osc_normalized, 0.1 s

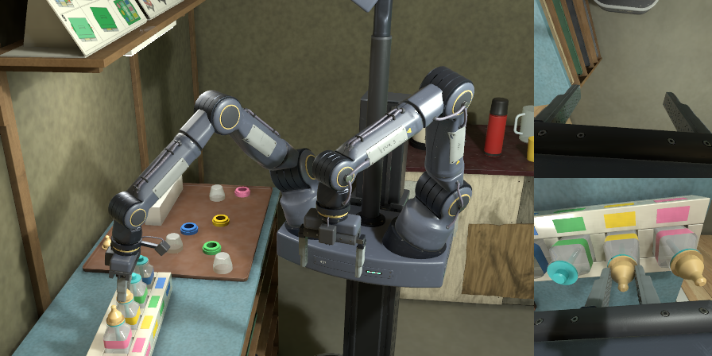R 530 -470 147, 5 -15 -99, 94 33 -1, 30. L 445 15 279, 0 0 -100, 0 100 0, 110. Base. Camera 1516 304 988, -84 -34 -41, -37 93 -1

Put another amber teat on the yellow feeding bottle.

[0.000, 0.000, 0.000, 0.000, 0.000, 0.000, 0.09, 0.000, 0.000, 0.000, 0.000, 0.000, 0.000, -1.00, 0.000, 0.000, 0.000]
